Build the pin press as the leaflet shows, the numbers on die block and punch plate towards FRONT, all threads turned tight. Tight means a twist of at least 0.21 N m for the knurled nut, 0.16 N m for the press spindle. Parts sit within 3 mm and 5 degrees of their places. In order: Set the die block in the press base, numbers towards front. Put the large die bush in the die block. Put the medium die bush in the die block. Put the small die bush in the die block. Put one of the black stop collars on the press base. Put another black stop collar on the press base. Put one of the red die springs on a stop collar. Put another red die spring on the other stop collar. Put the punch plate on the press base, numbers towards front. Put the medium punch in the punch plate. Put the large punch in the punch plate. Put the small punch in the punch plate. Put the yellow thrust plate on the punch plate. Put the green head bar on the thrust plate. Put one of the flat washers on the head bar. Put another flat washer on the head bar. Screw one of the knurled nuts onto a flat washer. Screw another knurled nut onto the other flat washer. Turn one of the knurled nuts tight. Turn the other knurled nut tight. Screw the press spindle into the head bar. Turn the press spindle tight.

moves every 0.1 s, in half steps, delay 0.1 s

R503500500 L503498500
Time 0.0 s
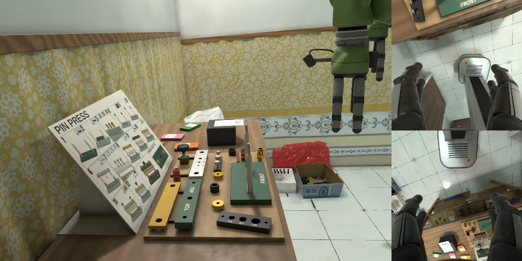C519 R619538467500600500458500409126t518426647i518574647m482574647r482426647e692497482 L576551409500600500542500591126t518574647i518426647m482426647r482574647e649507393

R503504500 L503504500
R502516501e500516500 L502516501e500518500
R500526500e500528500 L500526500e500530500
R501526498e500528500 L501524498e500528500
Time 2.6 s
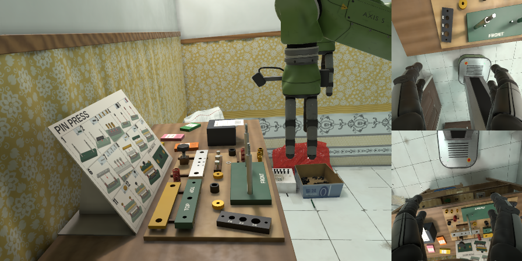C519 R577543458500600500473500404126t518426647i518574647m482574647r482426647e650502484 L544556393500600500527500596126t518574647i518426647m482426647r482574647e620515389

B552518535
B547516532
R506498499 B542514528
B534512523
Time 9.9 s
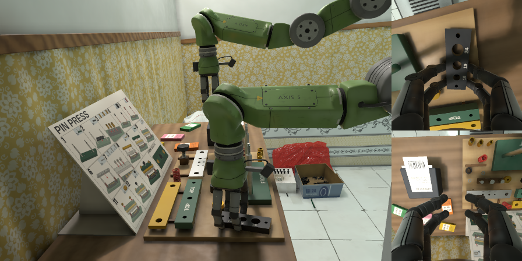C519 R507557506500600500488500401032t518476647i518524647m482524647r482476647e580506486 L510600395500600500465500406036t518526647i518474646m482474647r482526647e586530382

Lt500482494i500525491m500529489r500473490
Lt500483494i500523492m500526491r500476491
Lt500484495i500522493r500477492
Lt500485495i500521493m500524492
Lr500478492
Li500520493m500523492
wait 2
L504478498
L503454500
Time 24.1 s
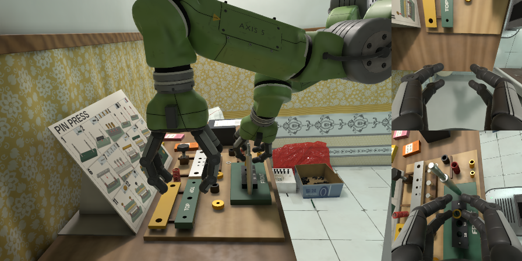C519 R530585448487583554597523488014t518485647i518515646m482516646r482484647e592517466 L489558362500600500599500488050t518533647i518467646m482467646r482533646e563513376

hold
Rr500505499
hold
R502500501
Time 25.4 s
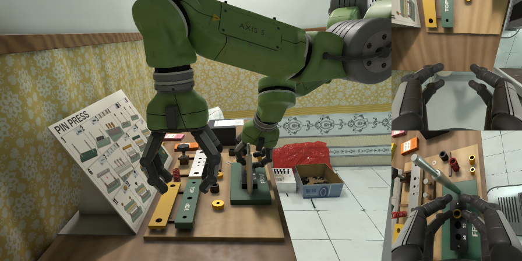C519 R530588448484583553596526488014t518485647i518515646m482516647r482485647e594519467 L489558362500600500599500488050t518533647i518467646m482467646r482533646e563513376

R499500502499500489500
R495500504496500476500m500495498
R490500503496500472500m500495498r500505498
R490502503497500475500
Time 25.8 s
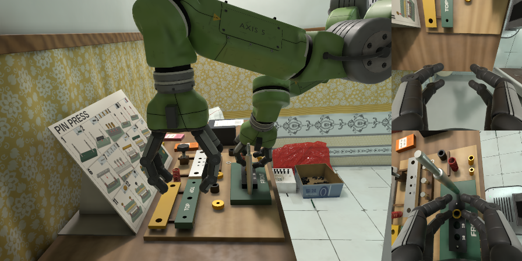C519 R530589448491585552598518488014t518485647i518515646m482515647r482484647e591518466 L489557363500600500599500488050t518533647i518467646m482467646r482533646e563513376

R493504502498500483500
R497504500497500490500
hold
hold
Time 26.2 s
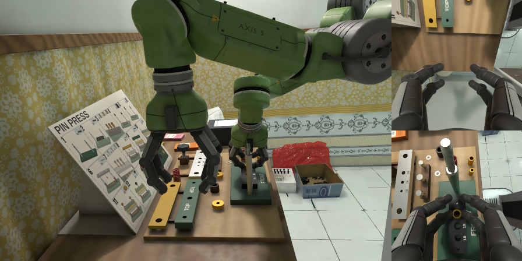C519 R528590448503586551599503487014t518485647i518515646m482515647r482484646e585516463 L489558362500600500599500488050t518533647i518467646m482467646r482533646e563513376

hold
hold
R500486503
R502476501
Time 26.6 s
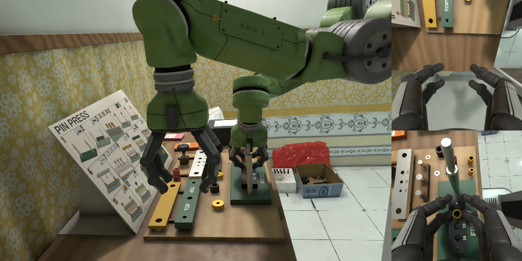C519 R528590448504586550599503487014t518485647i518515646m482515647r482484646e585516463 L489558362500600500599500488050t518533647i518467646m482467646r482533646e563513376

R503482502
R503494502r500505499
hold
hold
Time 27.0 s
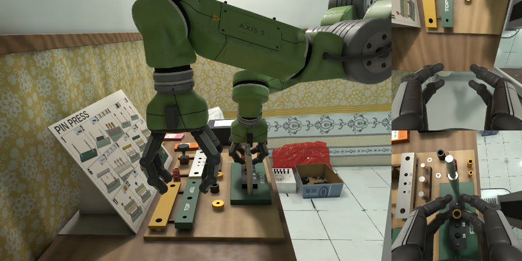C519 R528586449503586550599503487014t518485647i518515646m482515647r482484646e586515463 L489558362500600500599500488050t518533647i518467646m482467646r482533646e563513376

hold
R506500499503500512500r500506498
R510502497504500524500
R513504500505500529500
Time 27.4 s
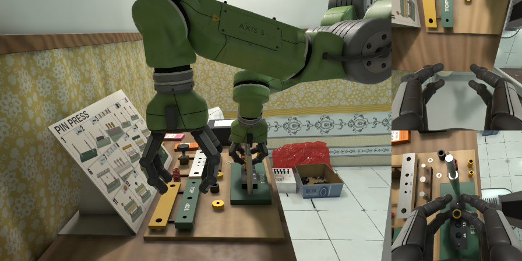C519 R528586448500586551599507487014t518485647i518515646m482515647r482484647e587516464 L489558362500600500599500488050t518533647i518467646m482467646r482533646e563513376

R512504501505500526500
R507504501503500515500
R503504500501500506500
R500506500
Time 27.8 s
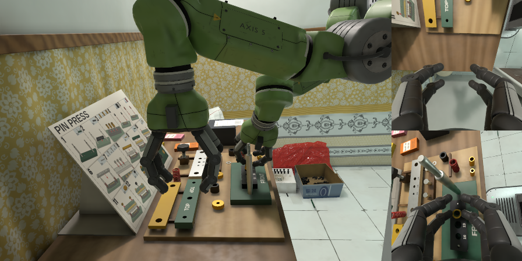C519 R530587448486583554596524488014t518485647i518515646m482515647r482485647e593519467 L489557363500600500599500488050t518533647i518467646m482467646r482533646e563513376

R502506501
R504504501
R507500501
R507500501
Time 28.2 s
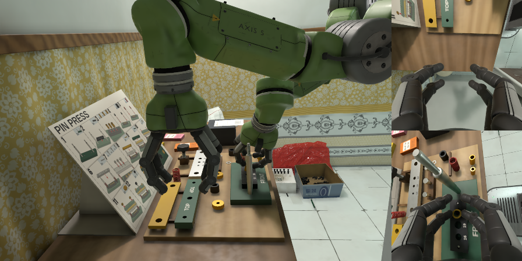C519 R530589448485583554596525488014t518485647i518515646m482515647r482485647e593519467 L489558362500600500599500488050t518533647i518467646m482467646r482533646e563513376

R504500501500500497500
R499500502498500486500r500506498
R493502502496500476500
R492502504495500474500m500495498
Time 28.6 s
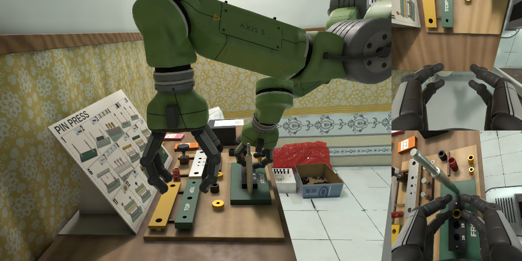C519 R530589448489584554597521488014t518485647i518515646m482515647r482484647e592519466 L489557363500600500599500488050t518533647i518467646m482467646r482533646e563513376

R493502502497500475500
R493502502498500483500
R496502502499500492500
hold
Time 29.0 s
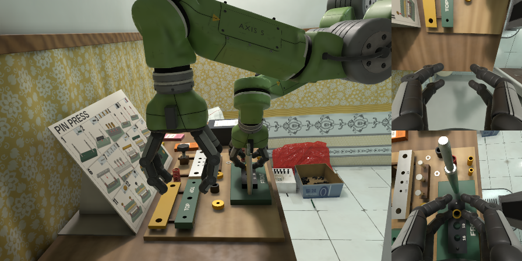C519 R528590448504586552599503487014t518485647i518515646m482515646r482485647e585517462 L489558362500600500599500488050t518533647i518467646m482467646r482533646e563513376

hold
R502500501500500500500
R502500501
hold
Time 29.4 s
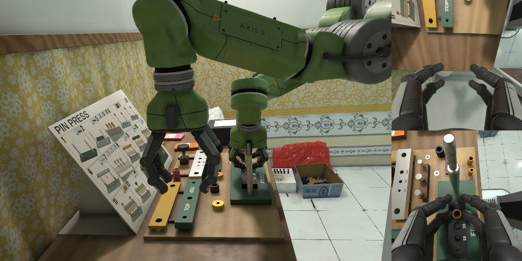C519 R528590448505585552599501487014t518485647i518515646m482515646r482484647e584516462 L489557362500600500599500488050t518533647i518467646m482467646r482533646e563513376

hold
Rt500496500i500504500m500499499r500503498
Rt500493500i500507500m500503499r500498498
Rm500504499r500497498
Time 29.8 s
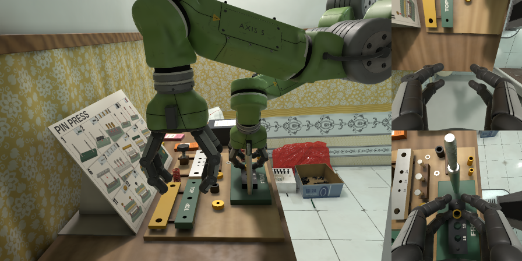C519 R528590448505585552599501487018t518483647i518516646m482516646r482484646e584516462 L489558362500600500599500488050t518533647i518467646m482467646r482533646e563513376

Rm500504499r500496499
Rm500504500r500496500
Rm500503501r500496502
hold
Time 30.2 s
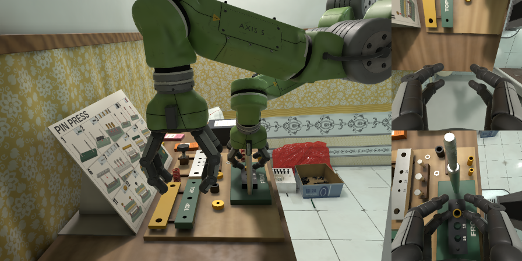C519 R528590448505585552599501487028t518478647i518522647m482520645r482480645e584516462 L489558362500600500599500488050t518533647i518467646m482467646r482533646e563513376

hold
Rm500501501
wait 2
R503482502m500502501
R503462502
R502436501m500501500
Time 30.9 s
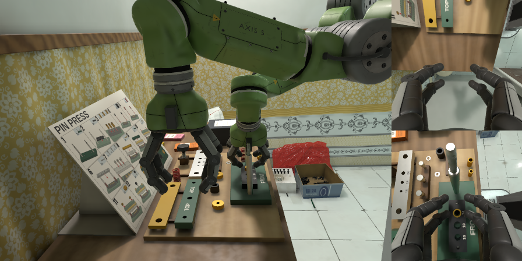C519 R528587448505586552599502487028t518478647i518522647m482522647r482478647e584516462 L489558362500600500599500488050t518533647i518467646m482467646r482533646e563513376

R502418501
R502406501m500499500
R502402504
R507406513498506499500 L502498501
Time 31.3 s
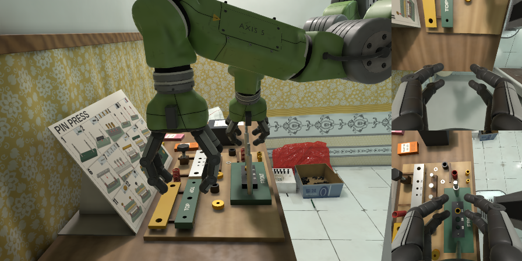C519 R528569448505586551599502488028t518478647i518522647m482522647r482478647e586509463 L489558362500600500599500488050t518533647i518467646m482467646r482533646e563513376

R515420529494512501500t500501500
R525454552489522501500
R535488573483530502500
R539514583480534503500
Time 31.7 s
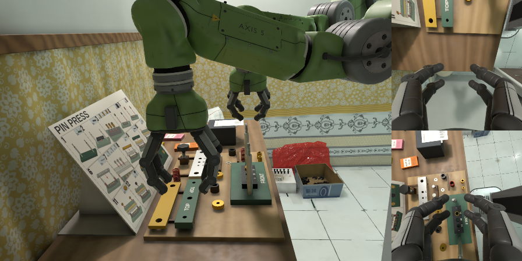C519 R532556456509590544597502476027t518479647i518522647m482522647r482478647e590501469 L489558362500600500599500488050t518533647i518467646m482467646r482533646e563513375

R541532587479536504500
R542544586480536507500
R540550579483532509500
R534564564487528507500
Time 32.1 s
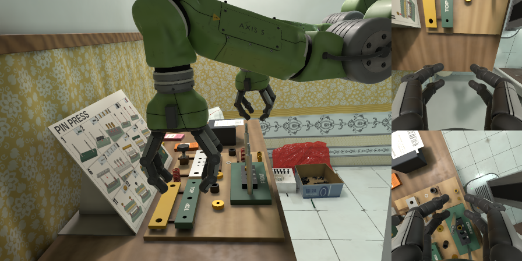C519 R540564474514596525587500451027t518479647i518522647m482522647r482478647e604507478 L489557363500600500599500488050t518533647i518467646m482467646r482533646e563513375

R526576548491522505500
R517586531496512505500
R509586515499506504500
R504568505
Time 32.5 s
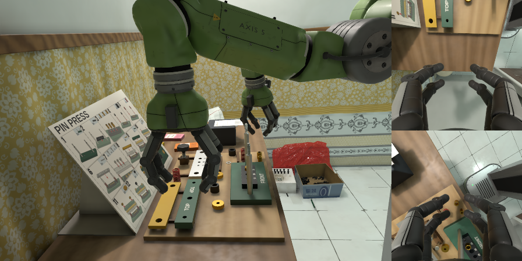C519 R545581483513598517580500440027t518479647i518522647m482522647r482478647e613517480 L489557363500600500599500488050t518533647i518467646m482467646r482533646e563513375

R502546501
R501522498
R501506498
hold
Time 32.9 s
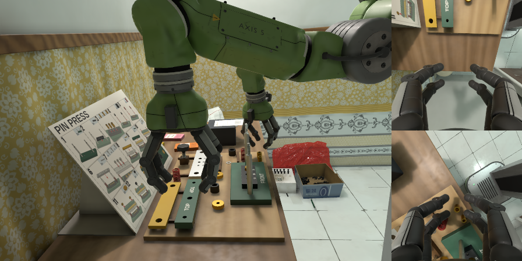C519 R545590483513598517579500439027t518479647i518522647m482522647r482478647e614520480 L489558363500600500599500488050t518533647i518467646m482467646r482533646e563513375

hold
R503514500
R503528500
R503532500
R502526501
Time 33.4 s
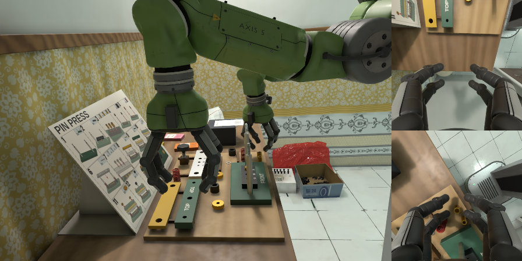C519 R545593483512598517580500439027t518479647i518522647m482522647r482478647e613521480 L489558363500600500599500488050t518533647i518467646m482467646r482533646e563513375

R502514501
R503504500
hold
Rt500503500i500497500m500496500r500503500
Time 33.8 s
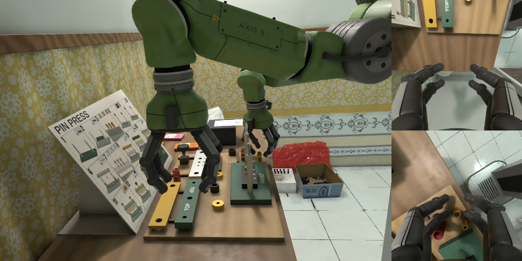C519 R545596483512598517580500439027t518479647i518522647m482522647r482478647e613522480 L489557363500600500599500488050t518533647i518467646m482467646r482533646e563513375

Rt500505500i500495500m500494500r500505500
Rm500494500r500505500
Rt500505500i500495500m500495500r500505500
Rt500501500i500499500m500497499r500502500
Rt500506498i500491497m500490496r500509497
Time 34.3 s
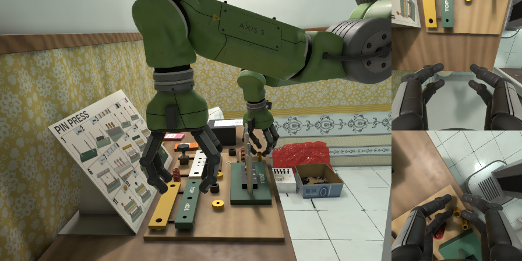C519 R545596483512598517580500439017t518484646i518517647m482516647r482483647e613522480 L489558363500600500599500488050t518533647i518467646m482467646r482533646e563513375

Rt500501500i500498500m500499500r500502500
Rt500503499i500495498m500494498r500506498
Rt500506497i500491496m500488495r500513495
Rt500499501i500501501m500499500r500501500
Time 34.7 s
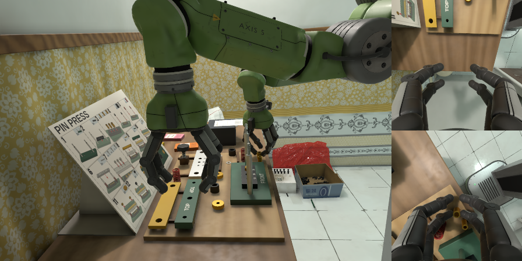C519 R545596483512598517580500439009t518487646i518513646m482514647r482485647e613522480 L489557363500600500599500488050t518533647i518467646m482467646r482533646e563513375

Rm500501500r500501500
hold
Rr500502500
Rm500499500
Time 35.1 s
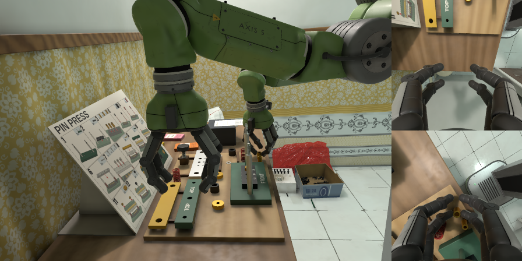C519 R545596483512598517580500439010t518487647i518513646m482515647r482485647e613522480 L489558363500600500599500488050t518533647i518467646m482467646r482533646e563513375

hold
R502496501m500498500
R502478501r500502499
R503454500m500497500
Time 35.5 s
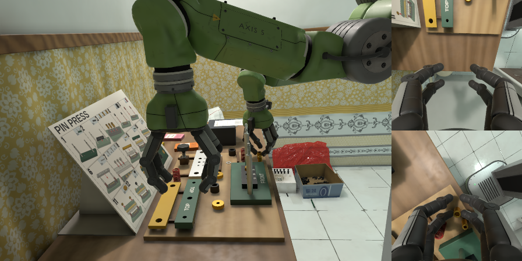C519 R545596483512598517580500439011t518486647i518513646m482515647r482485647e613522480 L489558363500600500599500488050t518533647i518467646m482467646r482533646e563513375

R503428500
R501406496m500497499r500502499
R496398482502500501500
R490402464503500502500r500503499
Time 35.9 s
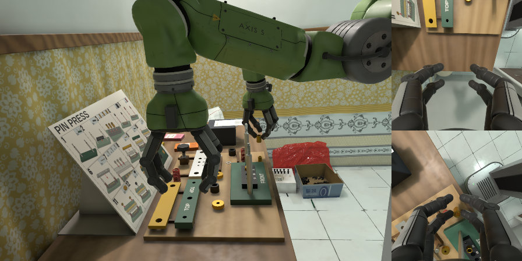C519 R545578482511598517580501440011t518486647i518513646m482515647r482486647e615518480 L489557363500600500599500488050t518533647i518467646m482467646r482533646e563513375

R481418443506500505500m500497499
R476434423507500508500
R470446411507500511500
R469454406509500512500m500497498
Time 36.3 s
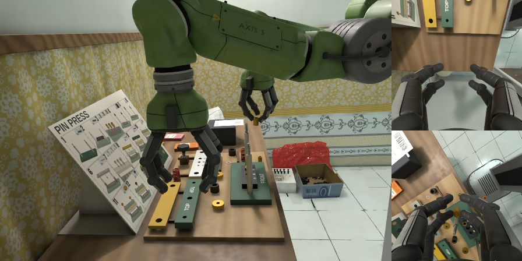C519 R540562468506598521579509440011t518486647i518513646m482514647r482486647e610513480 L489557363500600500599500488050t518533647i518467646m482467646r482533646e563513376

R471460404509500512500e446476471
R471468407509500512500e447472464 Le498504499
R475498418507500511500m500497499r500504499
R479534436504500508500
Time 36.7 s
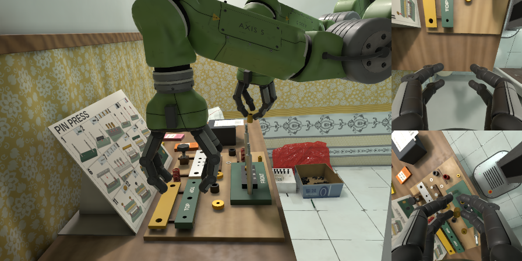C519 R533554448497596529578520441011t518486647i518513646m482514646r482486647e599507474 L489558363500600500599500488050t518533647i518467646m482467646r482533646e563513376

R487570462501500506500m500496499
R495596486
R501606498
R503602502
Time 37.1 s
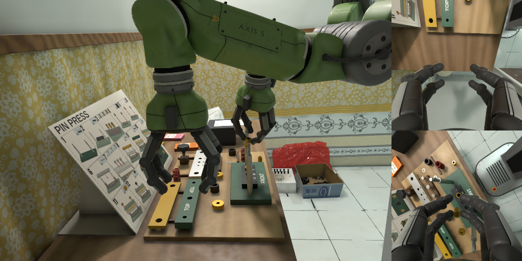C519 R530571441495595532577524441011t518486647i518513646m482514646r482486647e594515469 L489558362500600500599500488050t518533647i518467646m482467646r482533646e563514376

R503580502r500504499
R503556502
R503532502
R502514504
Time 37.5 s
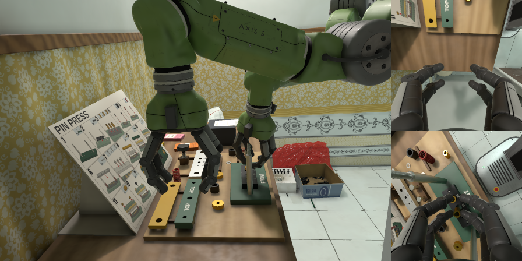C519 R530586441495595531577524441011t518486647i518513646m482514646r482486647e594522469 L489558362500600500599500488050t518533647i518467646m482467646r482533646e563514375

R500504503
Rm500495499
hold
hold
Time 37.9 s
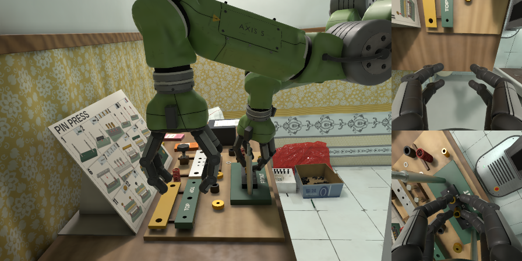C519 R530588441494595530577523441011t518486647i518513646m482514647r482486647e594522470 L489558362500600500599500488050t518533647i518467646m482467646r482533646e563514375

Rr500505498
R503500502502500501500
R504504501502500504500
R504506501502500504500
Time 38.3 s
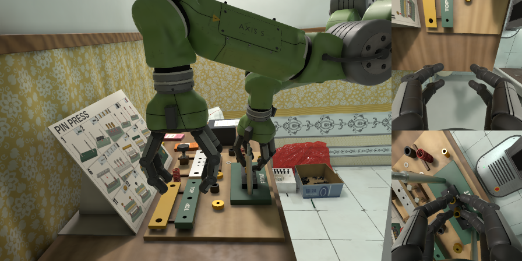C519 R530588441494595531577524441011t518486647i518513646m482514647r482486647e594522470 L489558362500600500599500488050t518533647i518467646m482467646r482533646e563514375

R504506501
hold
R503502500
R504500498
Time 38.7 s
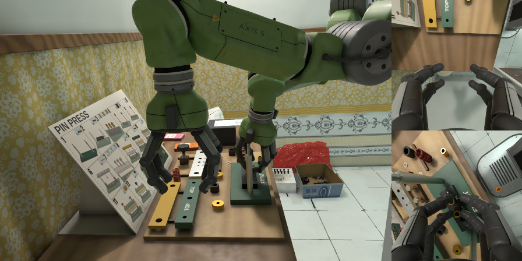C519 R531589441492595532577526442011t518486647i518513646m482514647r482486647e595523470 L489558362500600500599500488050t518533647i518467646m482467646r482533646e563514375

R506500499
R504500501495500496500m500495498
R499500504488500486500r500505498
R494500508483500479500
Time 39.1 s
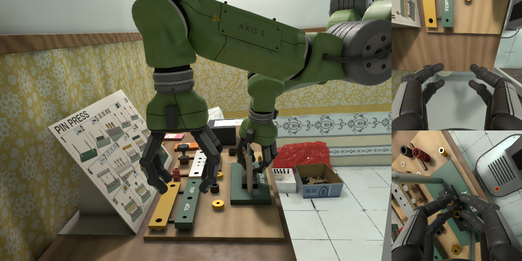C519 R531589440495595529578522441011t518486647i518513646m482514647r482486647e595523470 L489558362500600500599500488050t518533647i518467646m482467646r482533646e563514375

R491502508483500479500m500495498
R494502505488500483500
R496504505493500489500
R499502504496500495500
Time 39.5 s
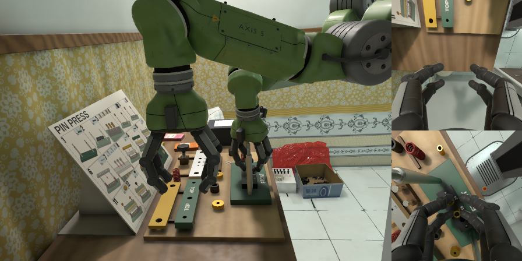C519 R530590441509598519579505440011t518486647i518513646m482514647r482486647e590522470 L489558363500600500599500488050t518533647i518467646m482467646r482533646e563514375

hold
hold
R502502501
R502504501t500497500i500503500m500497498r500503498
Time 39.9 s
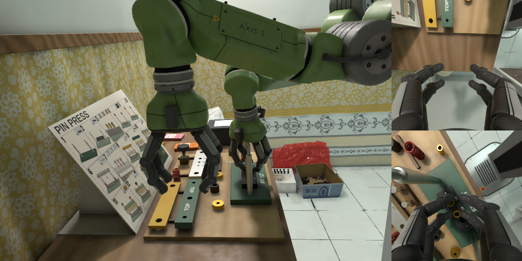C519 R530590442510598518579503439011t518486647i518513646m482514647r482486647e589522469 L489558362500600500599500488050t518533647i518467646m482467646r482533646e563514375

Rt500493500i500507500m500503498r500498498
Rm500504498r500496498
Rm500504499r500496499
Rm500504501r500496501
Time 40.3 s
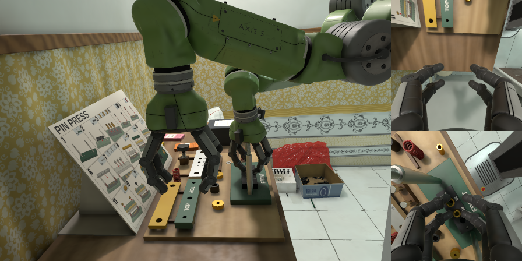C519 R530591442510598518579503439023t518480647i518519646m482516645r482484645e589522469 L489558362500600500599500488050t518533647i518467646m482467646r482533646e563514375

Rr500497502
hold
Rm500501501r500499501
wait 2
R502480501
R502456501
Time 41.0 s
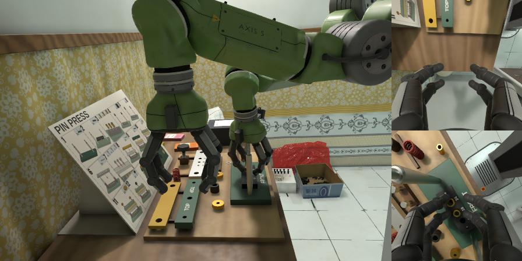C519 R530591442510598518579503439025t518479647i518520646m482520647r482480647e589522469 L489558362500600500599500488050t518533647i518467646m482467646r482533646e563514375

R502428501
R503408502
R505398506500498500500
R508398516500494497500
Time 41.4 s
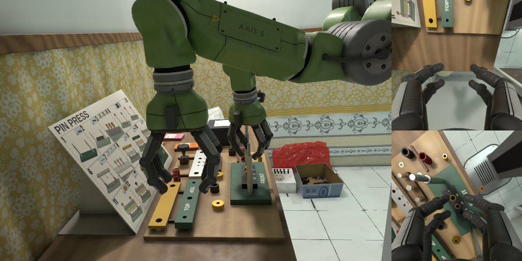C519 R530577442509598518580503439025t518479647i518520646m482520647r482480647e590518470 L489558362500600500599500488050t518533647i518467646m482467646r482533646e563514375

R518414542500486497500
R530436569500478497500
R537464589501470496500e559464535 Le500502500
R540490599502466497500
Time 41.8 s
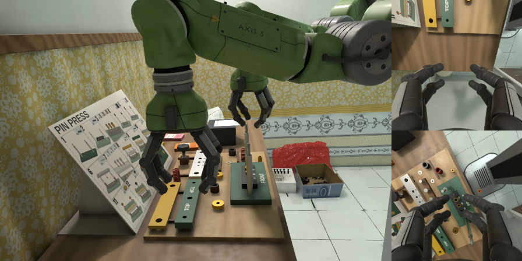C519 R533558450508598517585502448025t518479647i518520646m482520647r482480647e596509474 L489558362500600500599500488050t518533647i518467646m482467646r482533646e563514375

R541518597502468497500
R537542589502470497500
R527570564502478497500
R516594535501488498500
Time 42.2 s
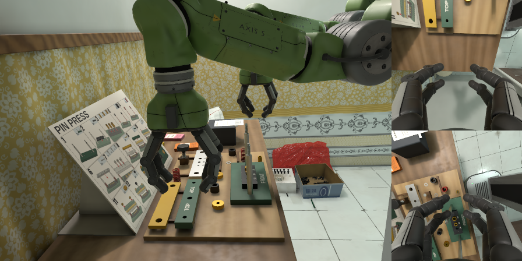C519 R541561470505598519595501469025t518479647i518520646m482520647r482480647e611508480 L489557363500600500599500488050t518533647i518467646m482467646r482533646e563514375

R506604515
R502600504
R502578501
R504554501
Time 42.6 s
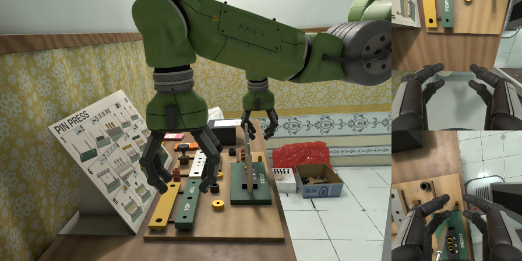C519 R542582475506598520597499474025t518479647i518520646m482520647r482480647e613516481 L489558363500600500599500488050t518533647i518467646m482467646r482533646e562514375

R504528501
hold
R503500500
hold
